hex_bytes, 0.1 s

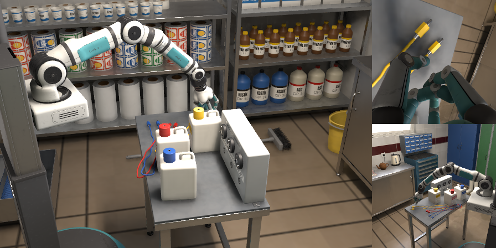R 103 1006 1917, 25 93 26, 85 -8 -52, 37, tips 0 -26 147, -15 4 116, 15 22 147, -15 21 147, 20 8 90. Base. Camera 1071, 0 49 87, 100 1 0

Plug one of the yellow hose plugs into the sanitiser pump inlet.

8457C781D7F781B7B9C4B800800800800800800800800800800800800800800800800800800
